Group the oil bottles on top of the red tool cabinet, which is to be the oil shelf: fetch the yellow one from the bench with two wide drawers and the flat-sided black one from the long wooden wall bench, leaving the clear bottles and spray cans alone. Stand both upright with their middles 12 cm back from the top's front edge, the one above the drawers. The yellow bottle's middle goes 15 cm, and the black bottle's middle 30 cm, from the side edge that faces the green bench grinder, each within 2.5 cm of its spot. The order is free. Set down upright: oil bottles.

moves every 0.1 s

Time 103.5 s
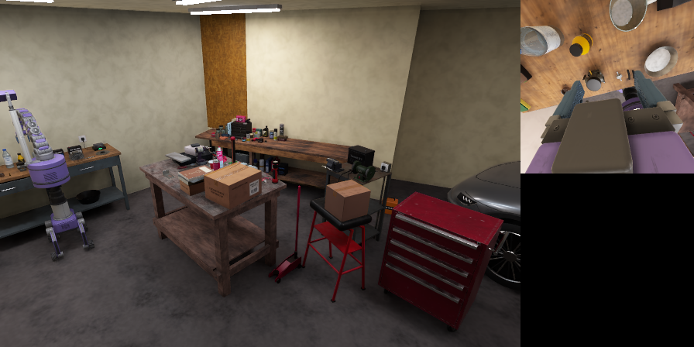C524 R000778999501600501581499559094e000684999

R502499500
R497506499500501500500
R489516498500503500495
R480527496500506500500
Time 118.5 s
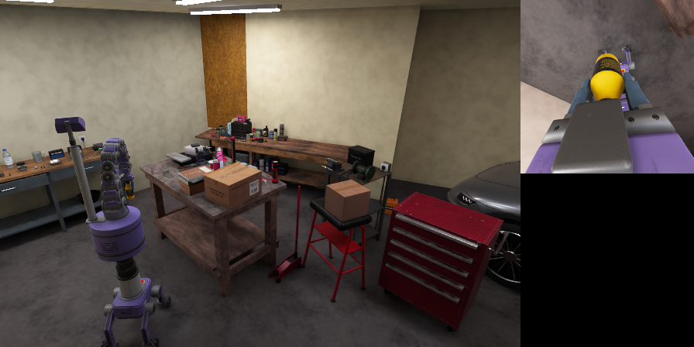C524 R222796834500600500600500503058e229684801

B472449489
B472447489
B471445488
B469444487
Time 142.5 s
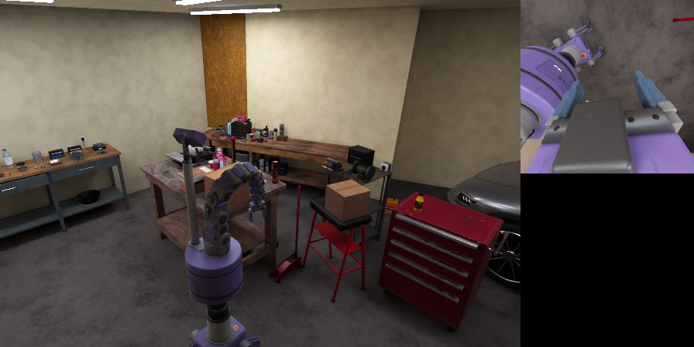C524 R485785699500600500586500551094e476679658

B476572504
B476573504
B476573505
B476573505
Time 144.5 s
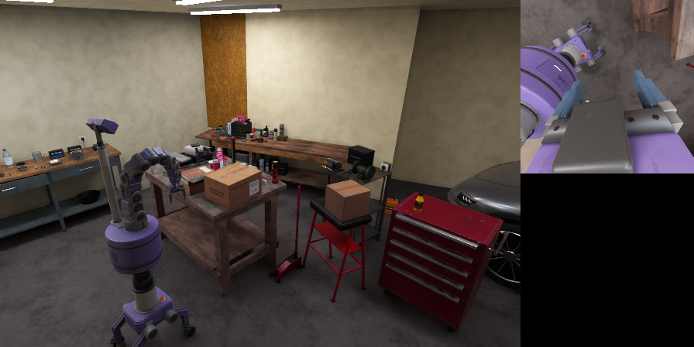C524 R336785767500600500583500556094e329679725

B481557504
B482555503
B483553503
B483550503
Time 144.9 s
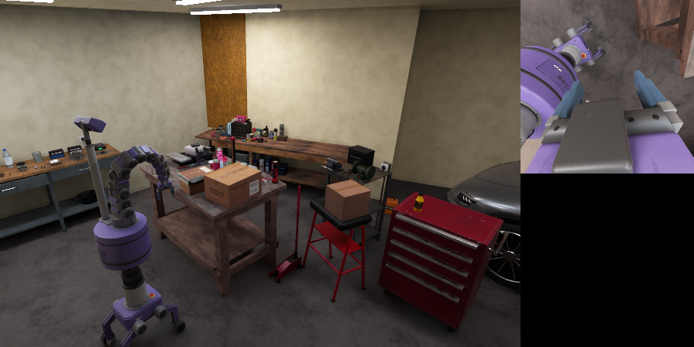C524 R315785776500600500582500557094e305679735

B484548503
B485545503
B486542502
B487539502
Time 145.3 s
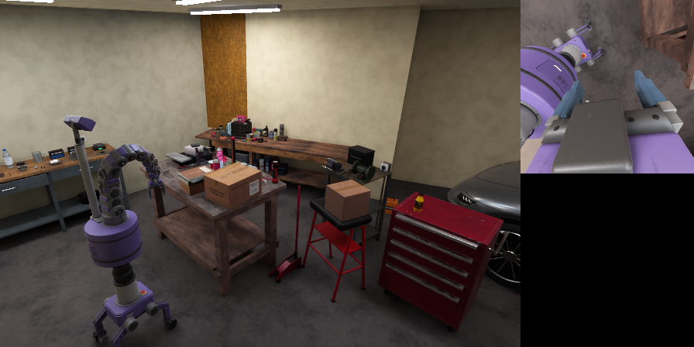C524 R293785784500600500582500558094e286679743

B488537502
B489534502
B490531502
B491528502
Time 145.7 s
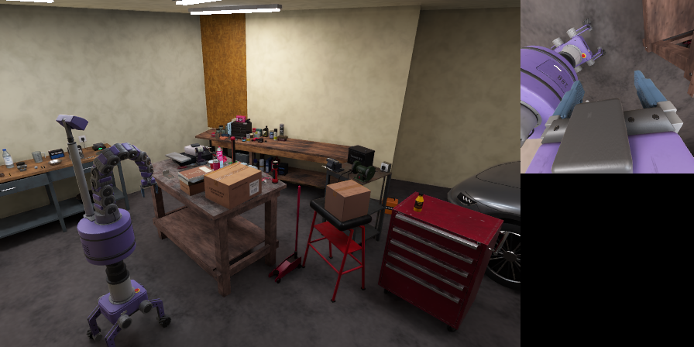C524 R278785790500600500581500558094e271679749

B492524502
B493521501
B494518501
B495515501
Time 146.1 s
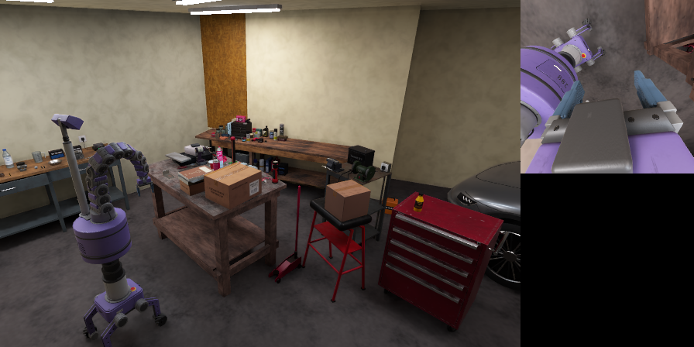C524 R270785793500600500581500559094e262679752

B496511501
B498508500
B499505500
hold
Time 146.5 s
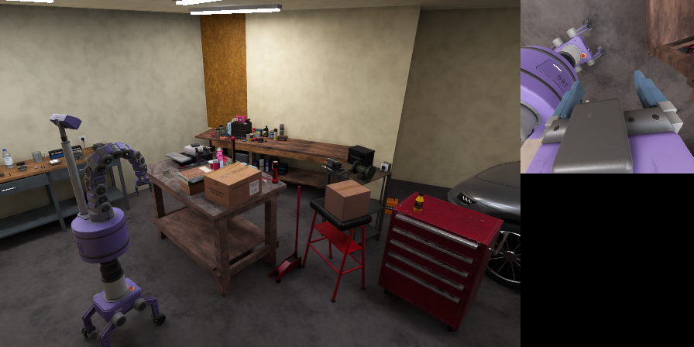C524 R266785795500600500581500559094e258679754

hold
hold
hold
hold
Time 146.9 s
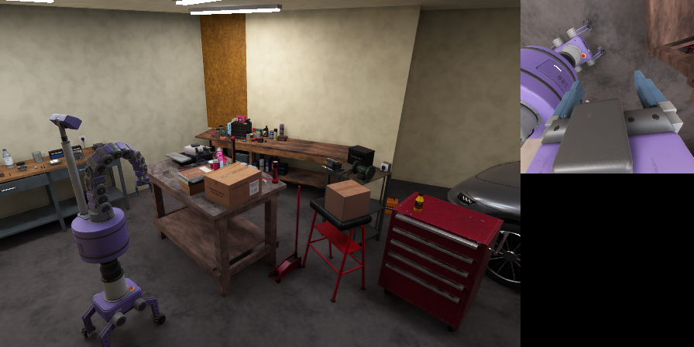C524 R267785794500600500581500559094e258679754

hold
B500501500
B501503500
B503507500
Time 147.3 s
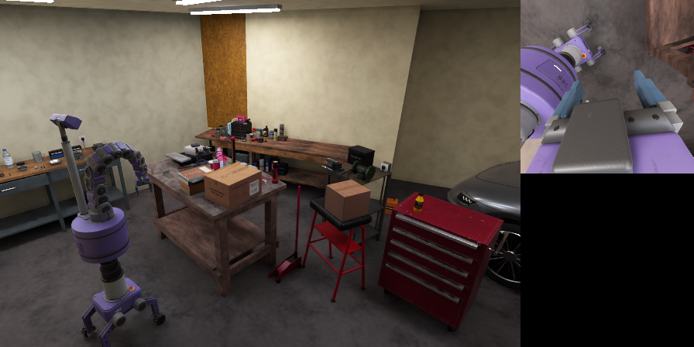C524 R266785795500600500581500559094e258679754

B505510500
B506514501
B507517501
B508519500
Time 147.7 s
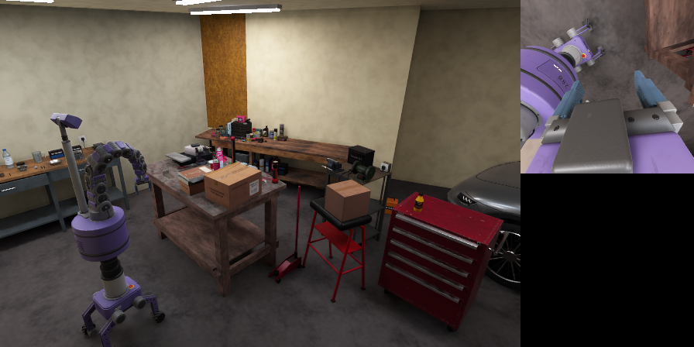C524 R263785801500600500581500559094e254679760

B509522500
B511525501
B512529501
B513532501
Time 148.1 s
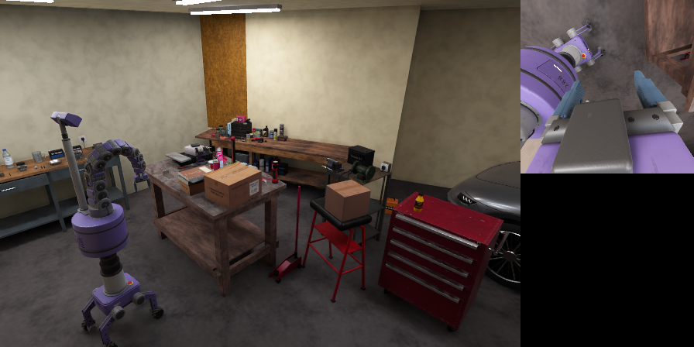C524 R258785810500600500581500559094e249679770

B514534501
B516537501
B517540501
B518543502
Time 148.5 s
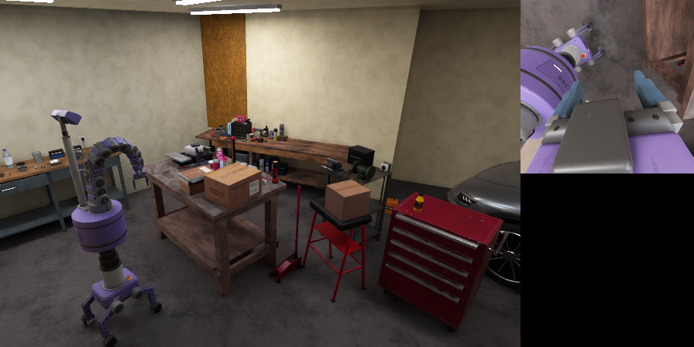C524 R248785828500600500581500559094e240679785

B519545502
B520547501
B521550501
B522553502
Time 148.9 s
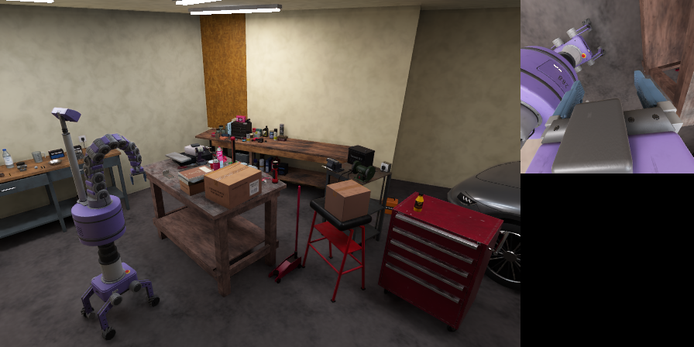C524 R237785847500600500580500560094e230679805

B522554502
B523556502
B525558502
B526560502
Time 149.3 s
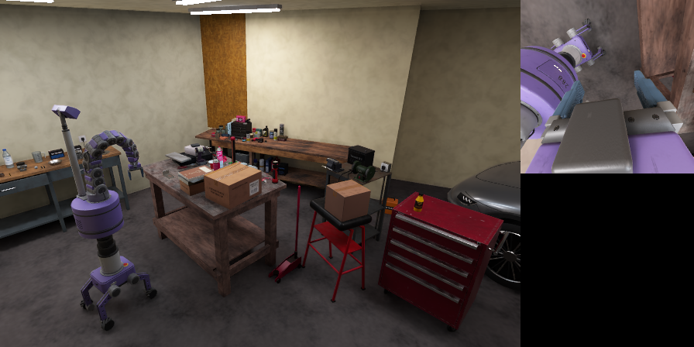C524 R223785871500600500580500560094e216679828

B526562501
B526564501
B527565502
B528566503
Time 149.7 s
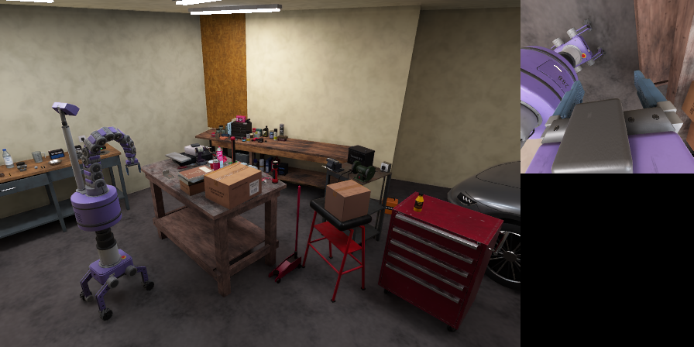C524 R208785897500600500580500560094e201679853

B528567502
B529568502
B529569502
B529570502
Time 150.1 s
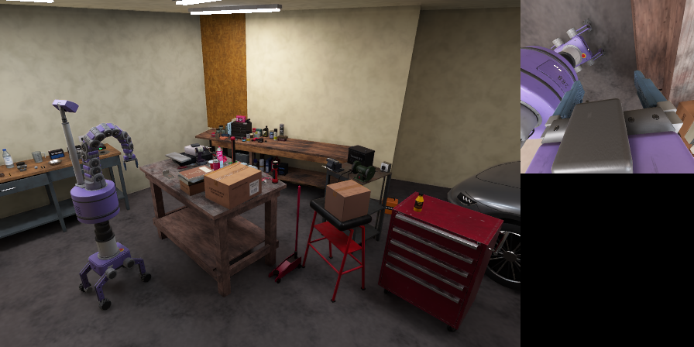C524 R191785925500600500579500561094e185679881

B529571502
B530572502
B530572502
B530571502
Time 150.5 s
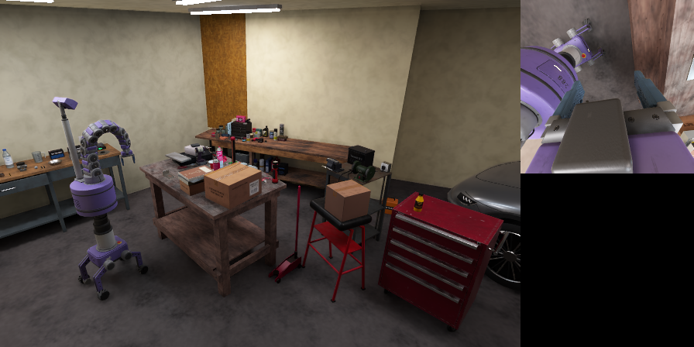C524 R174785954500600500579500561094e168679910

B530571503
B530571503
B530571502
B530571502
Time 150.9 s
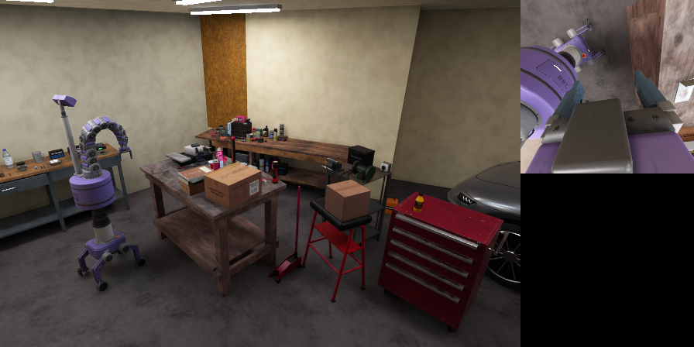C524 R156785983500600500578500562094e151679939

B529571502
B529570502
B529569502
B529568502
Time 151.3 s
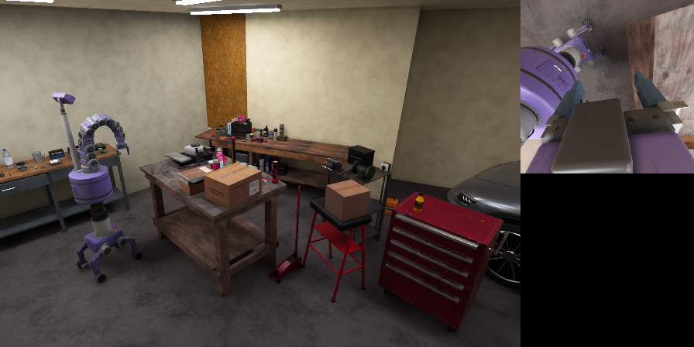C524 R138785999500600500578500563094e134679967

B528567502
B527565502
B526564502
B526562502
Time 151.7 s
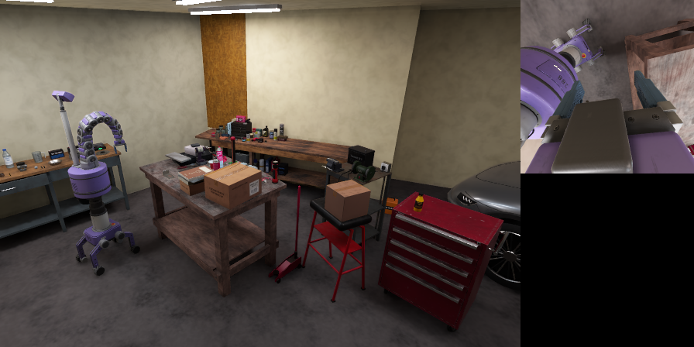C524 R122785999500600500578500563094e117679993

B526561502
B525559502
B524557502
B523555502
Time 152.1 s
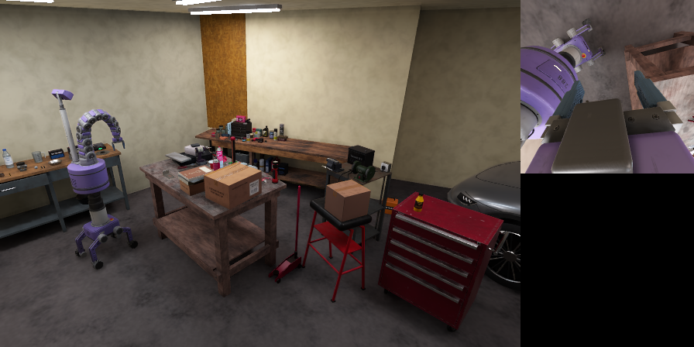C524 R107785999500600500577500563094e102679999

B522554501
B522551501
B521549501
B519546502
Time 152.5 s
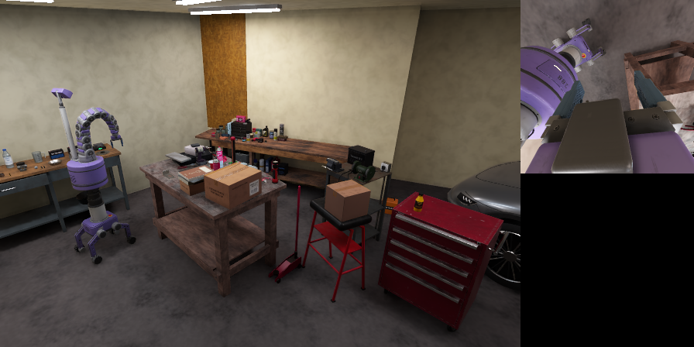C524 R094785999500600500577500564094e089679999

B518544502
B517541501
B516539501
B515536501
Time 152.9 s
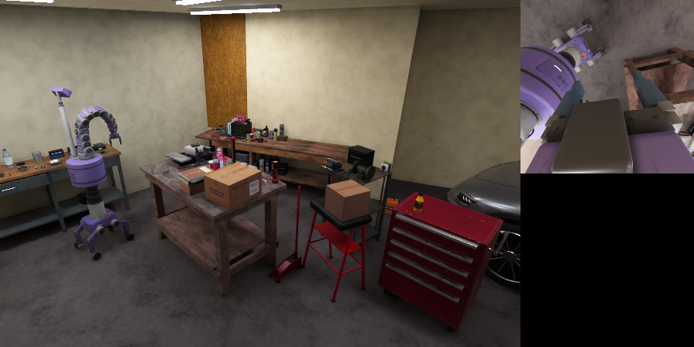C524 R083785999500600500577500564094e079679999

B514533501
B513530501
B512527501
B510524501
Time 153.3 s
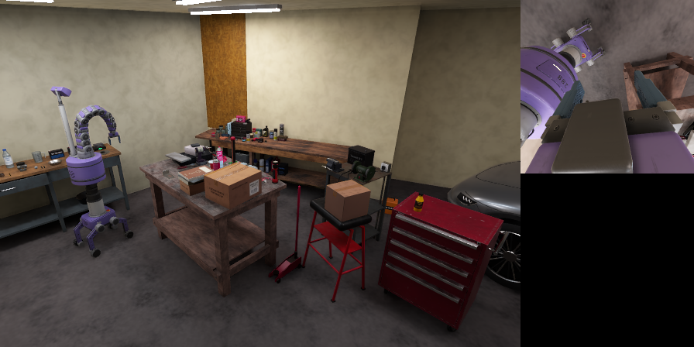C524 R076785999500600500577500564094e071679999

B509521501
B507518500
B506515500
B505511500
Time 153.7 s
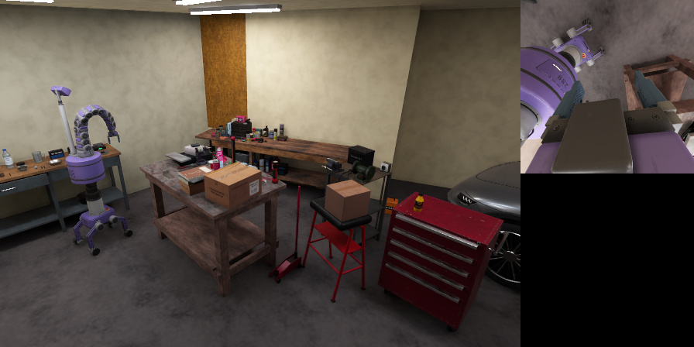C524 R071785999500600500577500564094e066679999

B504508501
B502505500
hold
hold
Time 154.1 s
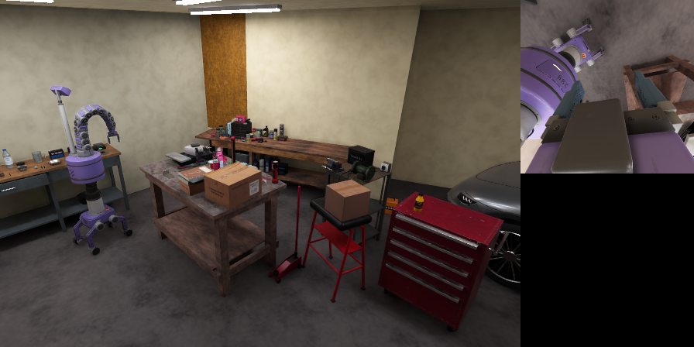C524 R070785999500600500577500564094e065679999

hold
hold
hold
hold
B502500500
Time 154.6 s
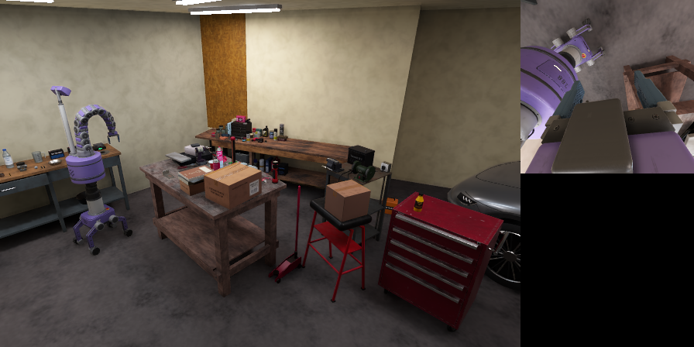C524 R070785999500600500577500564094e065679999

B505499500
B508499500
B511499500
B515498500
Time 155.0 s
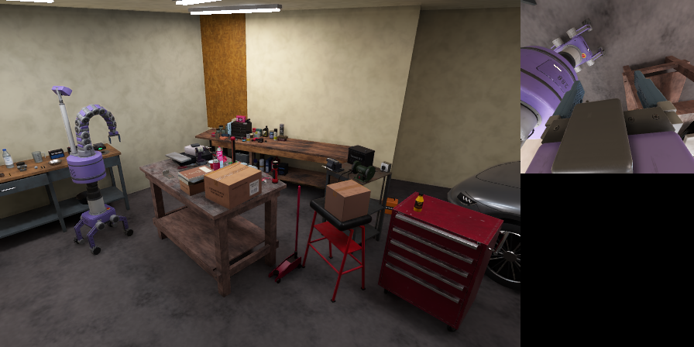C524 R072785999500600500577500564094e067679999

B519498501
B522498501
B525497500
B528497500
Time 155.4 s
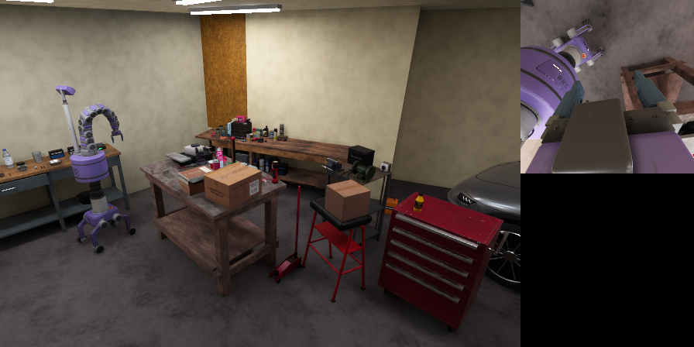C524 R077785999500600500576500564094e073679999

B532497501
B535496501
B537495501
B540495500
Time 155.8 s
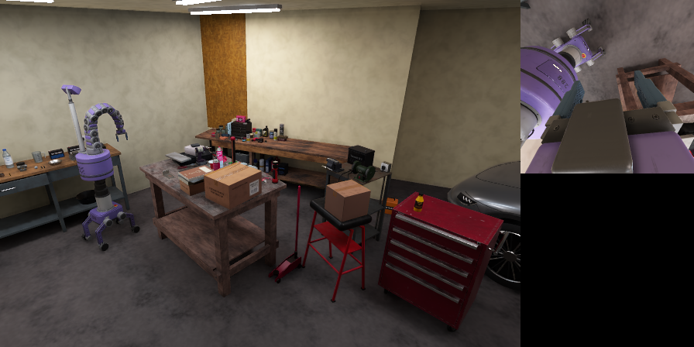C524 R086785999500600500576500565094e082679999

B543495500
B547495501
B549495501
B552495501
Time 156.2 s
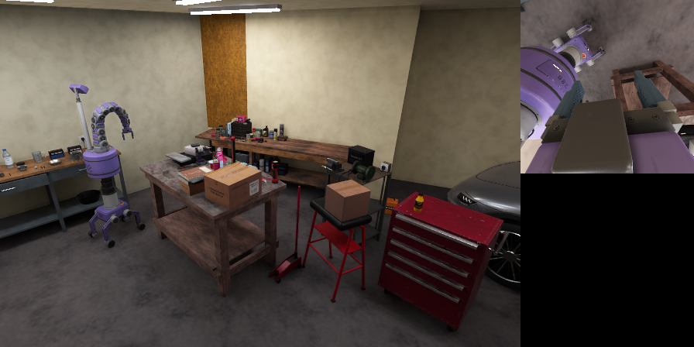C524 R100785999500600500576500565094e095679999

B554494501
B556494501
B559493501
B561493501
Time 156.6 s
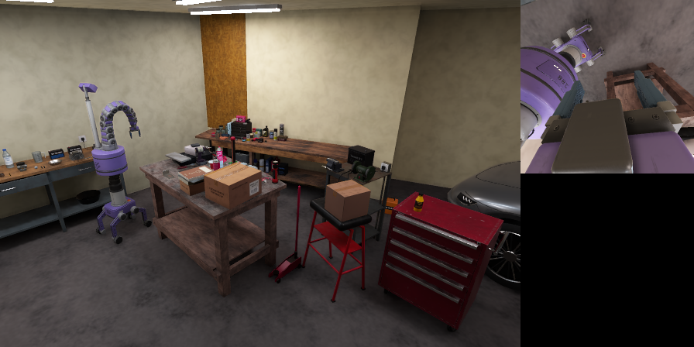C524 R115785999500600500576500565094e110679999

B563493501
B565493501
B567493501
B569493501
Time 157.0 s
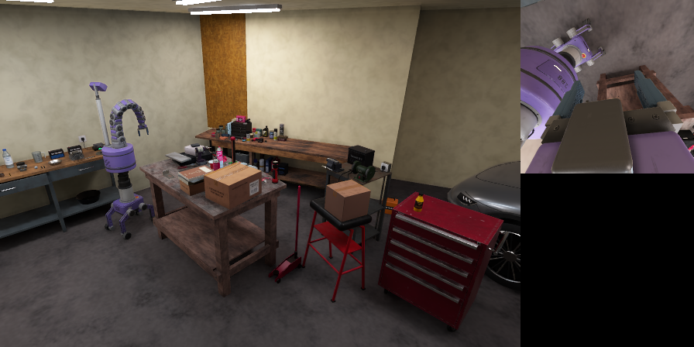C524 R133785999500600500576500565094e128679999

B570493501
B571492502
B572492502
B573492501
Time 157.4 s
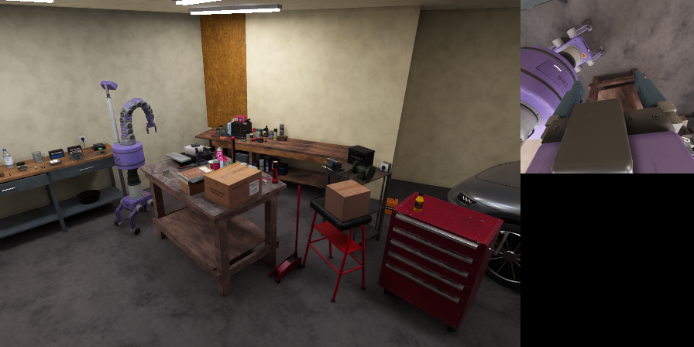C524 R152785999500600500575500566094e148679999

B575492501
B576491501
B576491501
B576492501
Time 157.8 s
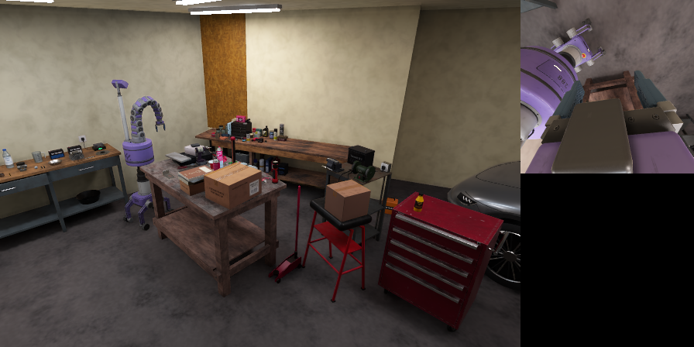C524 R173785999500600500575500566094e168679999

B577492502
B578492502
B577492501
B577491501
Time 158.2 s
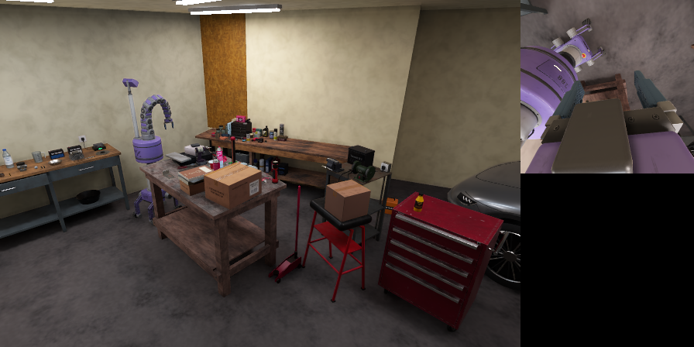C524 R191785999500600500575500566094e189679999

B577491501
B577491502
B576492502
B575492501
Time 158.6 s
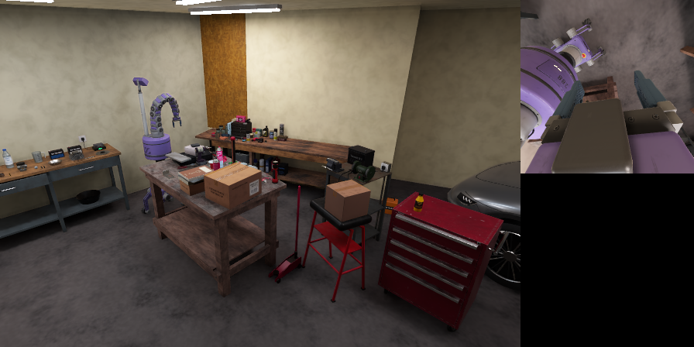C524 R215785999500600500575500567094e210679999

B574492501
B573492501
B572492501
B571492501
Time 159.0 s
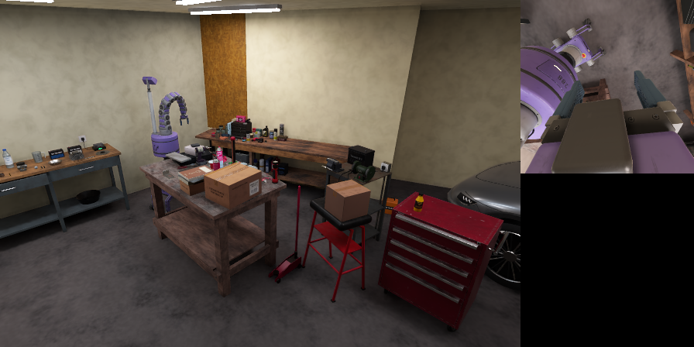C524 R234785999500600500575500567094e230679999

B570492502
B568493502
B566493501
B564493501
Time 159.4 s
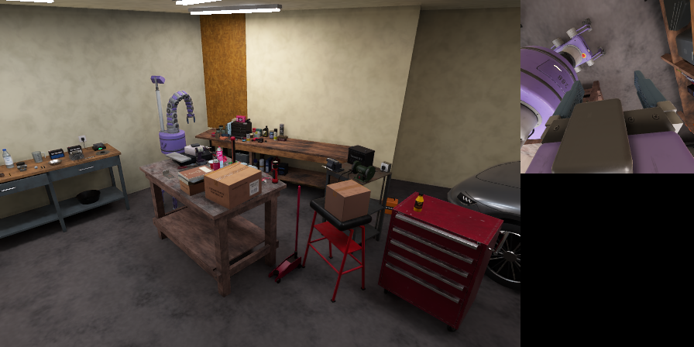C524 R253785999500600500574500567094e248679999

B563493501
B561493501
B558494501
B555494501
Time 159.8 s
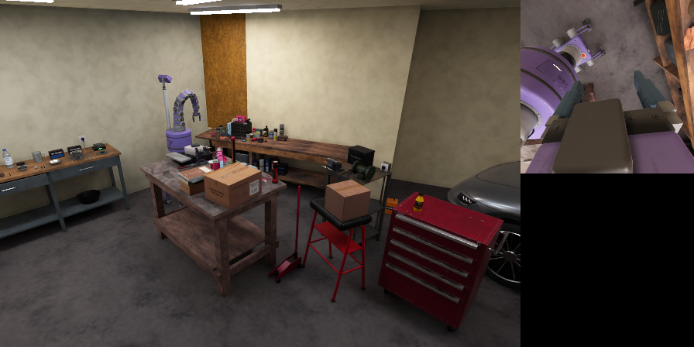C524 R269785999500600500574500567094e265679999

B553494501
B551494501
B548495501
B546495501
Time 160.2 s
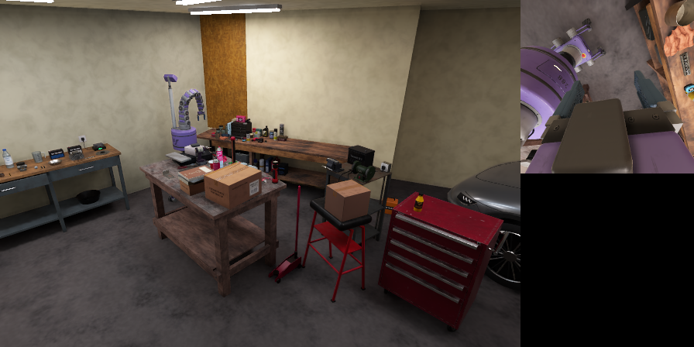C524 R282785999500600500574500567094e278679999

B543495500
B540496500
B536496501
B533496501
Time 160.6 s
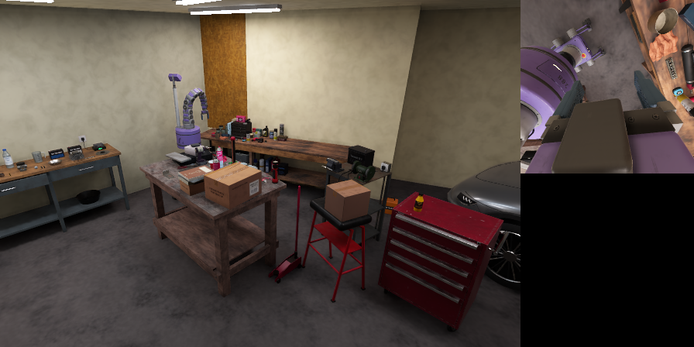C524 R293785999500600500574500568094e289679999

B530496500
B528497500
B524498501
B521498501
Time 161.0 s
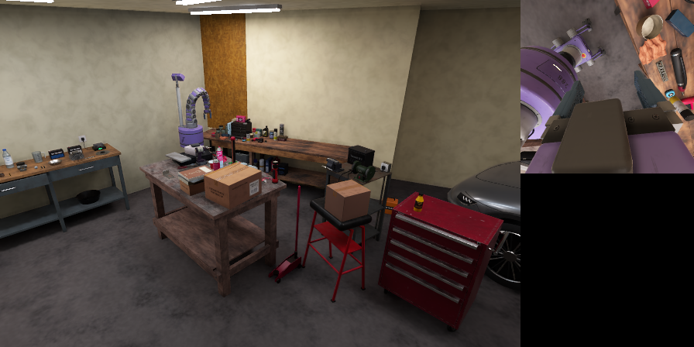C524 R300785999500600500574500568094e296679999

B517498500
B514498500
B511499500
B508499500
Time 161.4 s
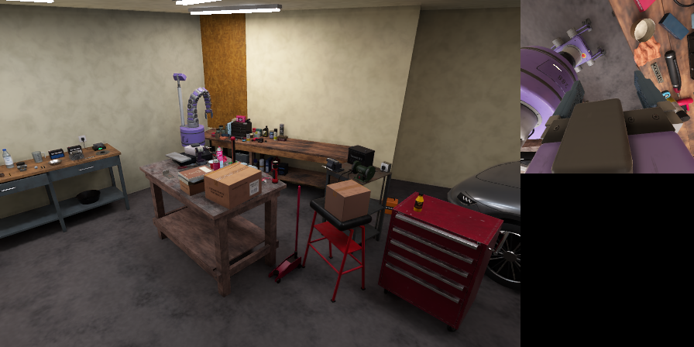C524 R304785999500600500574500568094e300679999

hold
hold
hold
hold
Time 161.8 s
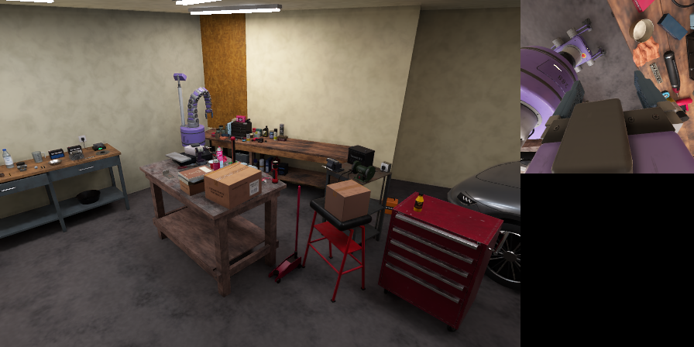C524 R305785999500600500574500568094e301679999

hold
B501499500
B502495500
B503489501
